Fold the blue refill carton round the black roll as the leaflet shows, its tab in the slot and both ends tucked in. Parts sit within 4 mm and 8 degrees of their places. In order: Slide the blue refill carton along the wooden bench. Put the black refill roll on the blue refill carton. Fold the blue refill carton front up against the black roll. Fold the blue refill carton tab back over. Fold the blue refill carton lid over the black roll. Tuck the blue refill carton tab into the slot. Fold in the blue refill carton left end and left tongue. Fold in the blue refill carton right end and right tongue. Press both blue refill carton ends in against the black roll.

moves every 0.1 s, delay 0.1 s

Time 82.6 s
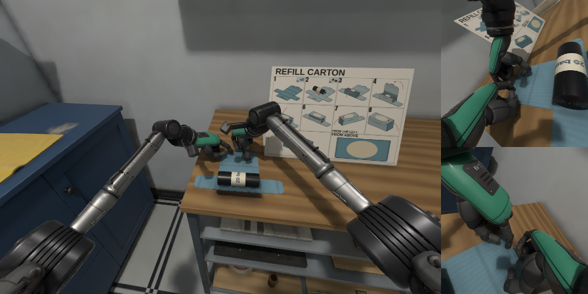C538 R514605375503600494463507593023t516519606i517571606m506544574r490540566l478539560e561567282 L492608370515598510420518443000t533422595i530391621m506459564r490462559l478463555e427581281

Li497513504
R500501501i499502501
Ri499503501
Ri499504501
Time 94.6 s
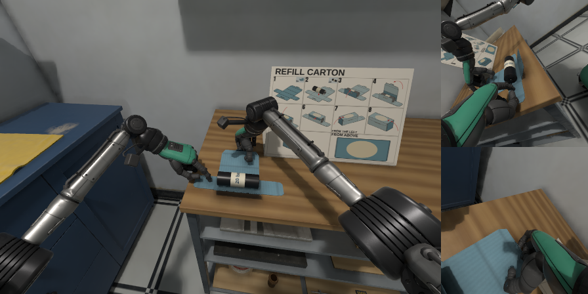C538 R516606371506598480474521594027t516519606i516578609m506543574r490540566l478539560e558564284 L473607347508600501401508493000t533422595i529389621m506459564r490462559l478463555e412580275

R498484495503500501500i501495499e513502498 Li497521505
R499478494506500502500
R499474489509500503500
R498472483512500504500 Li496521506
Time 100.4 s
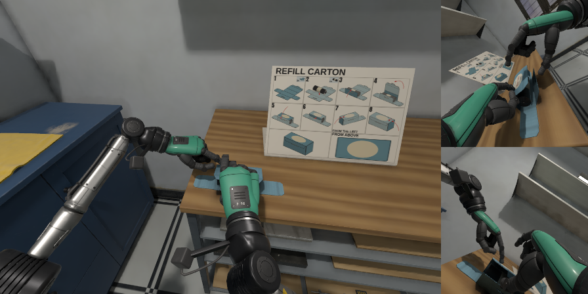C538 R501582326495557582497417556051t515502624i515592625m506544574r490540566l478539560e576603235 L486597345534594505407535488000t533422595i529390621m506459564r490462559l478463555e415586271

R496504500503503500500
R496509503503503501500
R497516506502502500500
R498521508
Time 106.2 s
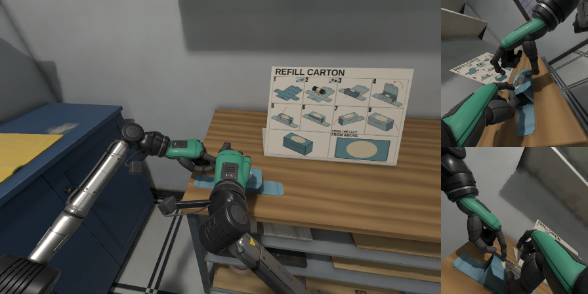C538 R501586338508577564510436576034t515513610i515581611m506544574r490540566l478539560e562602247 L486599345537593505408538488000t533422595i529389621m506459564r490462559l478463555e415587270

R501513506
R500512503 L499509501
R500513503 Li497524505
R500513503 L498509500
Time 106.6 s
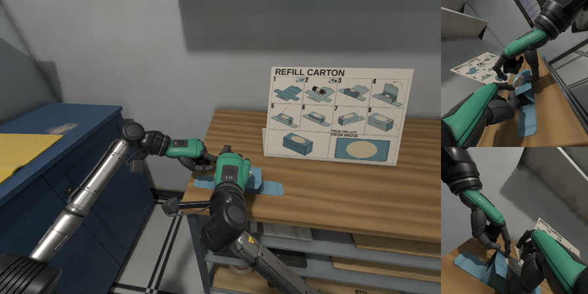C538 R501591339508576564510436576031t515516609i515581611m506544574r490540566l478539560e563602248 L486599346537593505408537488000t533422595i527390621m506459564r490462559l478463555e416587271

R500512504t500496501 Li499524505
R500510504t500493502
Rt500491503
Rt501492503
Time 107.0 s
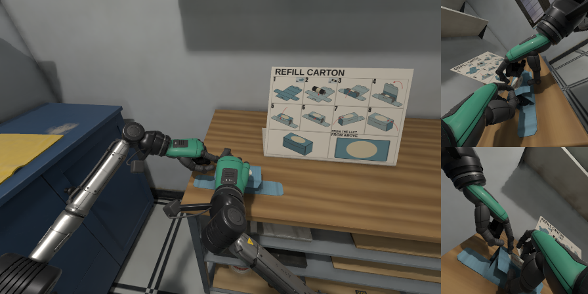C538 R501593339508577564510436576034t515514610i515581611m506544574r490540566l478539560e563602247 L486599346537593505408537487000t533422595i525390621m506459564r490462559l478463555e415587270

Rt501495502 Li501524505
Li501524505
Rt500501500 Li501524505
Rt500503499 Li500524505
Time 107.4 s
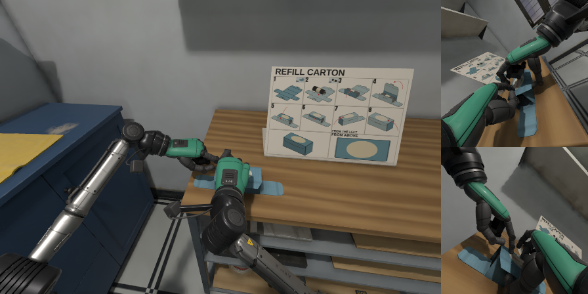C538 R502594340508577564510436576038t516509612i515581611m506544574r490540566l478539560e563602247 L486599345537593505408537488000t533422595i529391621m506459564r490462559l478463555e415587270

L498510500i499523505
Rt500503499
hold
hold
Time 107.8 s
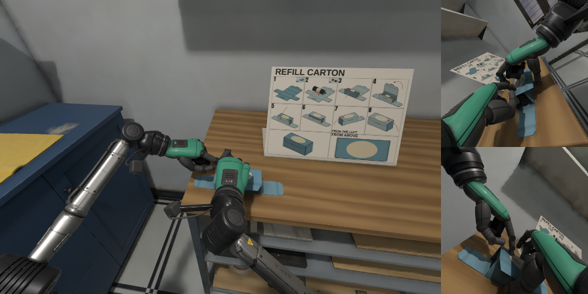C538 R502594340508577564510436576035t516512610i515581611m506544574r490540566l478539560e563602247 L486599345537593505408538488000t533422595i532391622m506459564r490462559l478463555e415587270

hold
hold
R499501493 Li495522505
R497501485 Li495521505
R497496484 Li494521505
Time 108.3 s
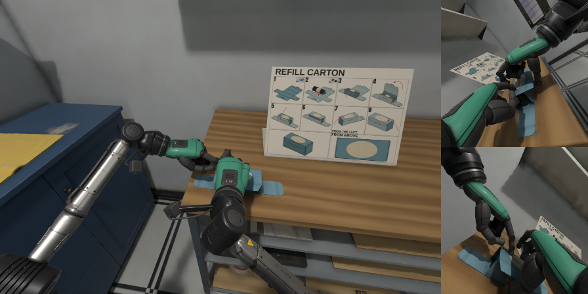C538 R501594337508577564510436576034t516513610i515581611m506544574r490540566l478539560e564603245 L486599345537593505408538488000t533422595i533391622m506459564r490462559l478463555e415587270

R498490488
R499486496 Li494521505
R500486503 Li494521505
R501490509e499496510
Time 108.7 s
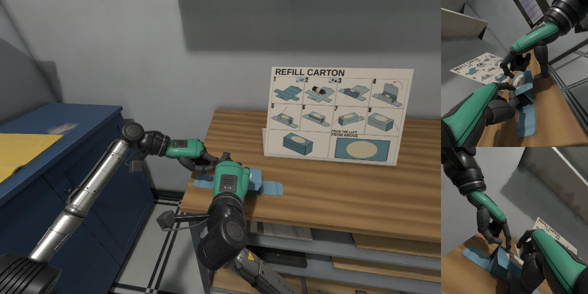C538 R501588334508577564510436576034t516513610i515581611m506544574r490540566l478539560e562603245 L486599345537593505408538488000t533422595i529391622m506459564r490462559l478463555e415587270

R501495512 Li495521505
R501501512
R501505510
R501508507 Li498521505
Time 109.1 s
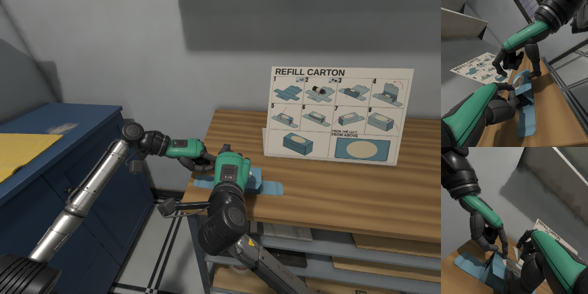C538 R501587337508577564510436576034t516513610i515581611m506544574r490540566l478539560e562602248 L486599345537593505408538488000t533422595i527390621m506459564r490462559l478463555e415587270

R501509505
R500508505 Li499521505
R500507506 L498510500
R500506506 L498510499i500521505
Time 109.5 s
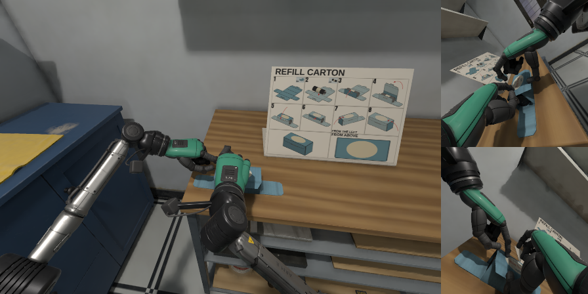C538 R501590339508577564510436576034t515513610i515581611m506544574r490540566l478539560e563602247 L486599345537593505408537488000t533422595i526390621m506459564r490462559l478463555e415587270

R501505506
Rt500499501
hold
Rt500498501
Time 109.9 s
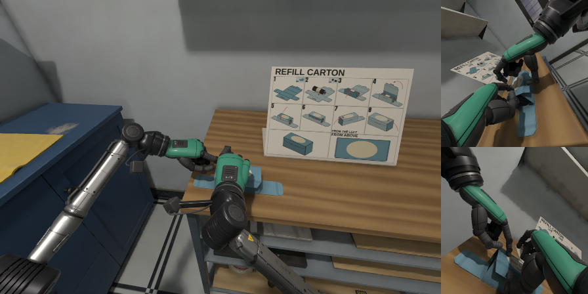C538 R502591340508577564510436576034t515514610i515581611m506544574r490540566l478539560e563602248 L486599345537593505408537487000t533422595i525390621m506459564r490462559l478463555e415587270

Li502522505
R500503502
R500504503 Li503522505
R500505503 L498509498
R500505503
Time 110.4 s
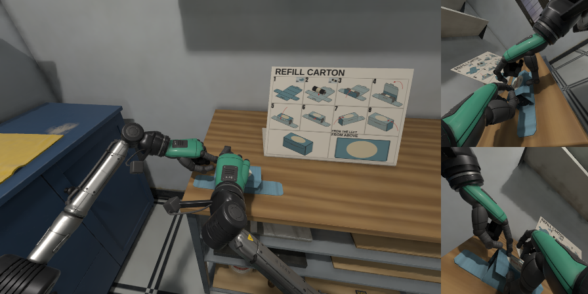C538 R501592340508577564510436576035t515513610i515581611m506544574r490540566l478539560e563602247 L486599345537593505408537487000t533422595i526390621m506459564r490462559l478463555e415587270

R500505503t500499502 Li503522504
L499509498i504522504
Li504522504
Li504522504
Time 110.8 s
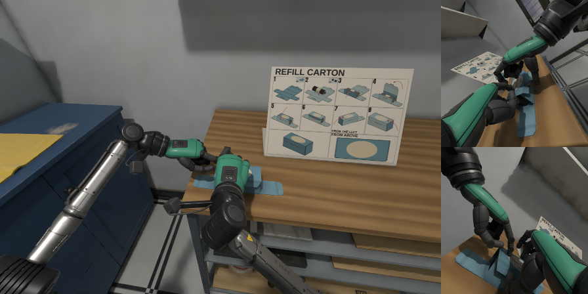C538 R501592341508577563510436576035t515512610i515581611m506544574r490540566l478539560e563602247 L486599345537593505408537486000t533422595i529392621m506459564r490462559l478463555e415587270

hold
Li504521504
Rt501500501 Li503520504
hold
R501503502 L498511497i502519505
R500504501 L498511495
R500505501t501501501 Li502520505
L499510496
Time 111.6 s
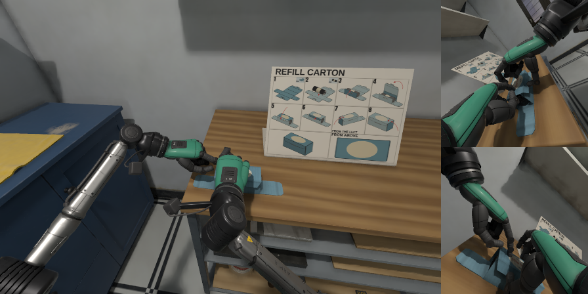C538 R501593340508577563510436576035t514512610i515581611m506544574r490540566l478539560e563602247 L485599344537593505408538486000t533422595i529390621m506459564r490462559l478463555e415587269

hold
R501502504 L500511498i502520505
Rt502501501 L500511498
hold
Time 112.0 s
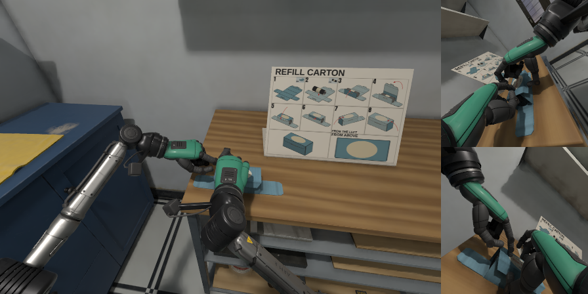C538 R501592340508577563510436576035t515512611i515581611m506544574r490540566l478539560e563602247 L485599344537593505408538486000t533422595i529390622m506459564r490462559l478463555e414588269

hold
R501503503t502502500
hold
R501503502t502502500 Li502520504
hold
R500503503 L500511499
hold
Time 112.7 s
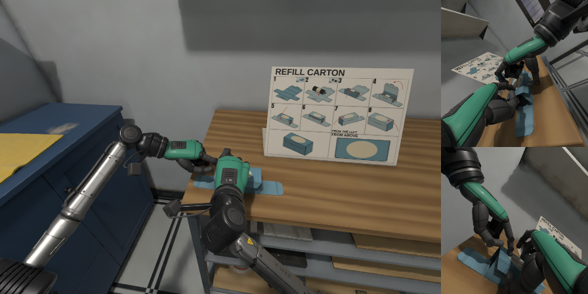C538 R501593339508577563510436576034t515513610i515581611m506544574r490540566l478539560e563602247 L485599344537593505408538486000t533422595i529391621m506459564r490462559l478463555e414588269

hold
R500504503
Li501519505
R501504503
Li501518505
hold
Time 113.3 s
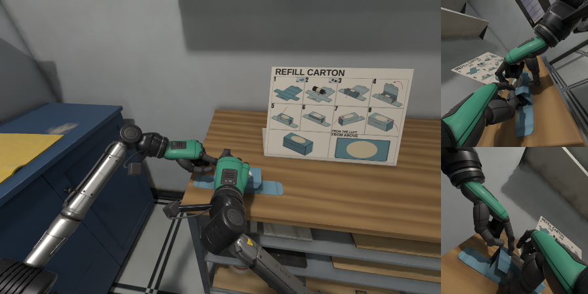C538 R501593339508577564510436576034t515513610i515581611m506544574r490540566l478539560e563602247 L485599344538593505408538487000t533422595i529390621m506459564r490462559l478463555e414588269

hold
R500503502 L500510500
R500502501
R500502500t501500502
Rt501500501 Li500519504
Li499519504
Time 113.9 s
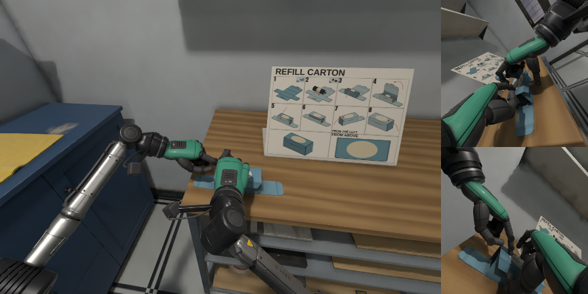C538 R501593339508577564510436576034t516513611i515581611m506544574r490540566l478539560e563602246 L485599344538593505408538487000t533422595i531390621m506459564r490462559l478463555e414587269

R500501503
R501500504 Li498518504
R501500505t499500500
R500500504t499501500 Li497518505
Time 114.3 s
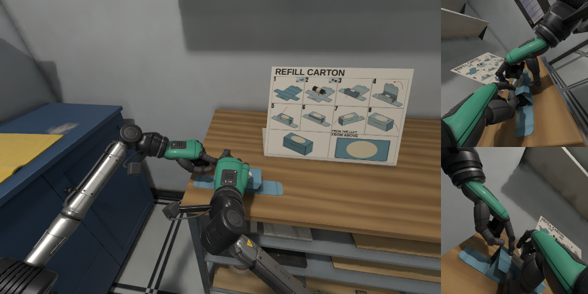C538 R501593339508577564510436576035t516512611i515581611m506544574r490540566l478539560e563602246 L485599344537593505408538487000t533422595i530391621m506459564r490462559l478463555e415587269

hold
Li498518505
hold
hold
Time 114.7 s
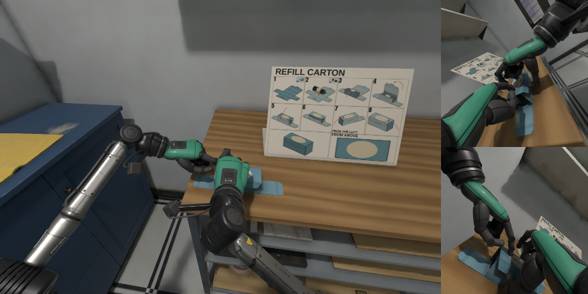C538 R501593340508577564510436576035t516512611i515581611m506544574r490540566l478539560e563602247 L485599344537593505408538487000t533422595i529390621m506459564r490462559l478463555e415587269

Rt499502499
hold
L500510499
R501498502t500502499 L501509499
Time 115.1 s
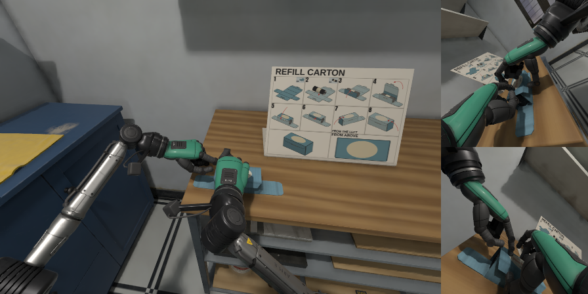C538 R501593340508577564510436576035t515512611i515581611m506544574r490540566l478539560e563602246 L485599344537593505408538487000t533422595i528390621m506459564r490462559l478463555e414587269

R501497502 L501508499
R501496503t500503499 L501507498
L500507498
R500496503t500504498 Li501517504
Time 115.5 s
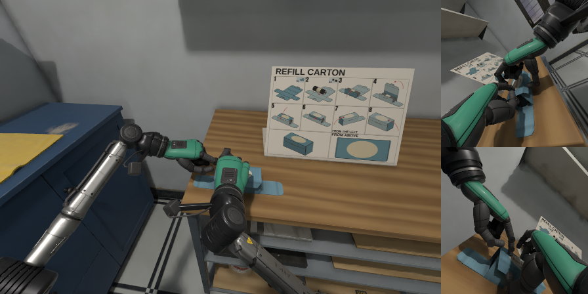C538 R501593340508577564510436576036t516511611i515581611m506544574r490540566l478539560e563602247 L486598343537593505408537487000t533422595i527392622m506459564r490462559l478463555e414587269

R500495503 Li502516504
R501496503 L500508499
R501497504t500505497
Li502515504
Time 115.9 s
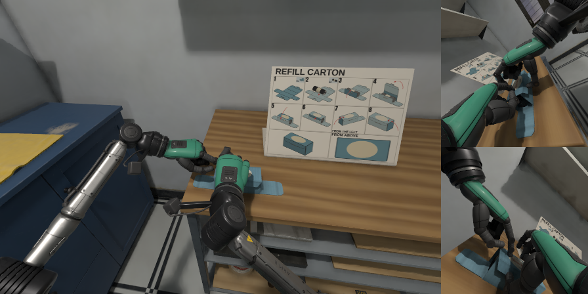C538 R502592340508577563510436576036t516511611i515581611m506544574r490540566l478539560e563602247 L486598344537593505408537487000t533422595i527392622m506459564r490462559l478463555e414587269

Rt500505497 Li503515504
hold
Li503515504
Rt501505498
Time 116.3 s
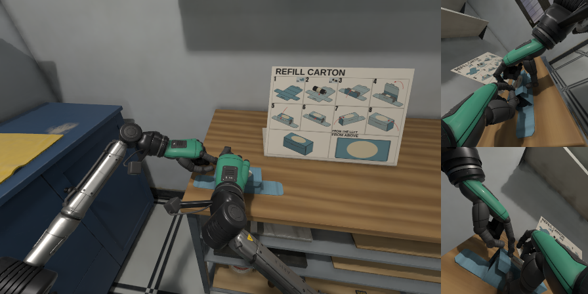C538 R502592341508577564510436576035t516512610i515581611m506544574r490540566l478539560e563602247 L486598344537593505408537487000t533422595i529391622m506459564r490462559l478463555e414587269

Li501514503
hold
hold
Li500513504
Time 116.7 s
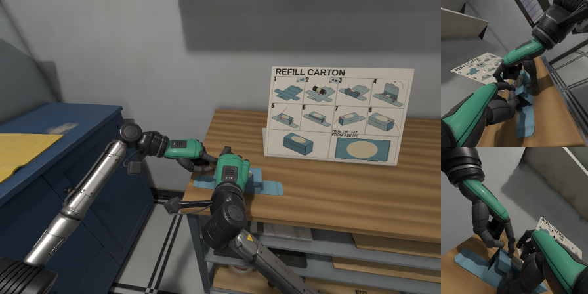C538 R502592341508577564510436576034t517513610i515581611m506544574r490540566l478539560e563602247 L485598344537593505408537487000t533422595i530391621m506459564r490462559l478463555e414587269

Li500514504
hold
Li500513504
Li499513504
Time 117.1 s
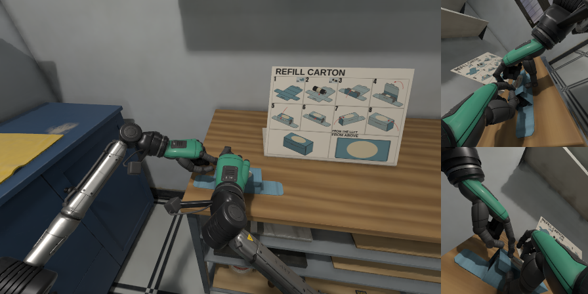C538 R502592341508577564510436576034t517513610i515581611m506544574r490540566l478539560e563602247 L485598344537593505408537487000t533422595i530391621m506459564r490462559l478463555e414587269

Rt500504498
R500498501
R500499501
hold
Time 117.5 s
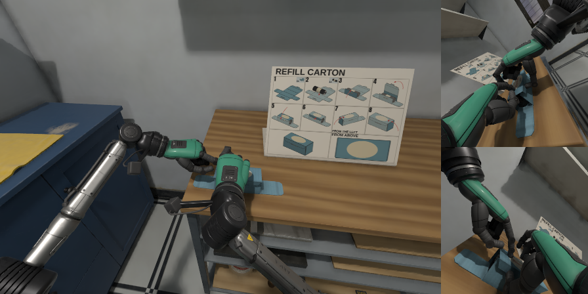C538 R502592341508577564510436576034t517513609i515581611m506544574r490540566l478539560e563602247 L485598344537593505408537487000t533422595i529390621m506459564r490462559l478463555e414587269

R500499501t500503499
R500499501500499500500
Li500513504
R500498501500500500500
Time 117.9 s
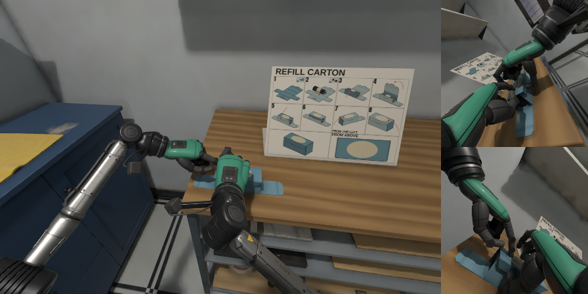C538 R502593341508577564509436576034t517513609i515581611m506544574r490540566l478539560e563602247 L485598343537593505408537487000t533422595i529390621m506459564r490462559l478463555e414587269

Rt500503500
hold
hold
hold
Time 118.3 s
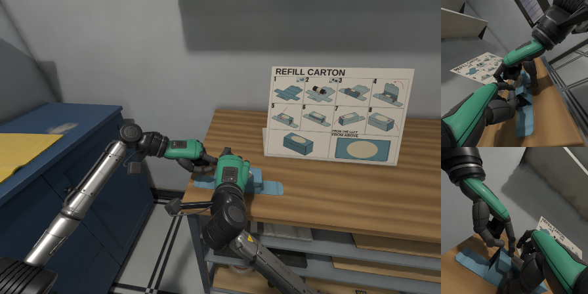C538 R502593341508577564509436576035t517512610i515581611m506544574r490540566l478539560e563602247 L485598343537593505408537487000t533422595i529391622m506459564r490462559l478463555e414587269

hold
R500497501 L501506499
R500496501
R500495501 L501505499i500512503
